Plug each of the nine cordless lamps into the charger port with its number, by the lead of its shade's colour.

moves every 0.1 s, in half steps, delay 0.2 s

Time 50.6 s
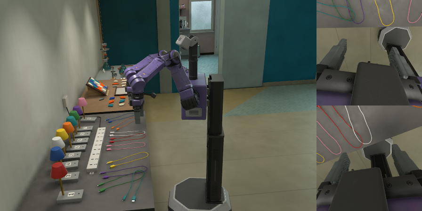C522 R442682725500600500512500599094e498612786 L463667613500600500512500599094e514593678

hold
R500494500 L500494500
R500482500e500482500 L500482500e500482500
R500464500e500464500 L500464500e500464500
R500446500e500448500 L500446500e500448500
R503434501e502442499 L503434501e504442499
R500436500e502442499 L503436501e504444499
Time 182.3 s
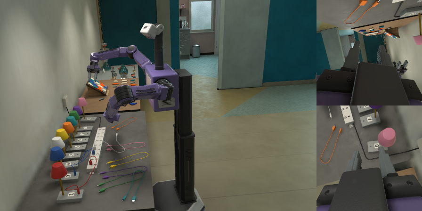C522 R352659801493577436400495505040e439606824 L408703710493547588405470508040e445625604

L503582497487480462500
L503594497489482468500
L503588497493486479500
L501566497494492489500
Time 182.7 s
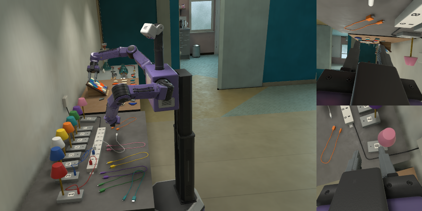C522 R352659801493577436400495505040e439606824 L409716709494555583400495497040e439626611

L501538497
hold
hold
L500500500500500500500
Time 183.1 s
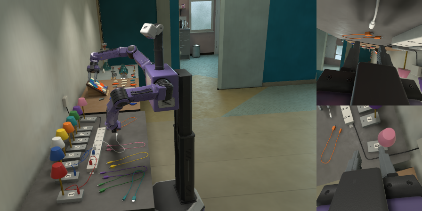C522 R352659801493577436400495505040e439606824 L409725709494558582400500493040e438632613

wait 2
L499518504500500500486
L499538511
L500552513
L502552512
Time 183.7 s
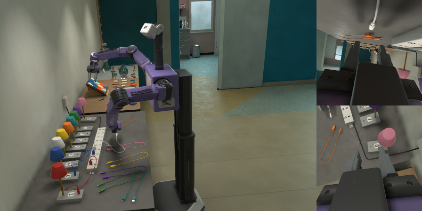C522 R352659801493577436400495505040e439606824 L409726709494558581400500493038e438632613

L502542506
L501532502
L500520500
hold
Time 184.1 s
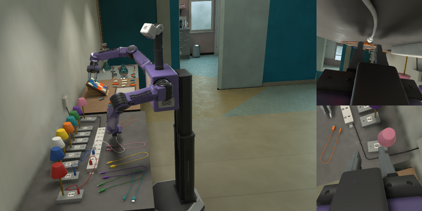C522 R352659801493577436400495505040e439606824 L409734711495558582400500493026e436640615

hold
hold
L500500500500500500474
hold
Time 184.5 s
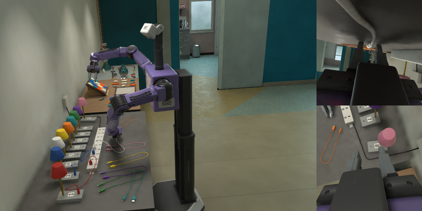C522 R352659801493577436400495505040e439606824 L409736711494558582400500493026e436642616

hold
hold
L502498499
L502486499
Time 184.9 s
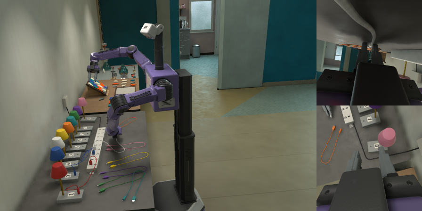C522 R352659801493577436400495505040e439606824 L409736711494558582400500493010e436642616

L500468500
L499444498499502503500
L499426498498506505500
L501422497498508507500
L501430497498510507500
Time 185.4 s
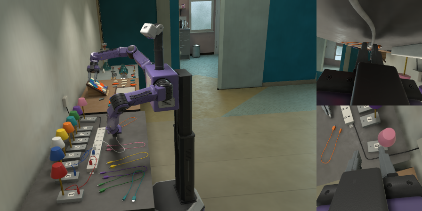C522 R352659801493577436400495505040e439606824 L409732711494558581400500493010e436639615

L500454500
L500476500499504504500
hold
hold
